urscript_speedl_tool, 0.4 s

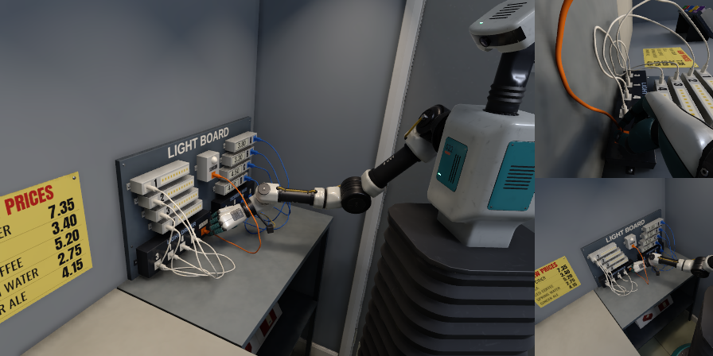R -156 659 1076, -74 64 22, -44 -19 -88, 0, tips 17 36 124, 17 56 125, 6 43 71, -10 41 63, -21 39 57. Base. Camera 701, 2 38 93, 100 -6 0

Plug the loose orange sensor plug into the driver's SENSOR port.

speedl(in_tool([-0.002, -0.002, 0.003, 0.00, 0.00, 0.00]), a=5)
rq_move(255)
set_thumb([0.000, 0.000, 0.000])
set_index([0.000, 0.000, 0.000])
set_middle([0.000, 0.000, 0.000])
set_ring([0.000, 0.000, 0.000])
set_little([0.000, 0.000, 0.000])
set_base([0.000, 0.000, 0.000])
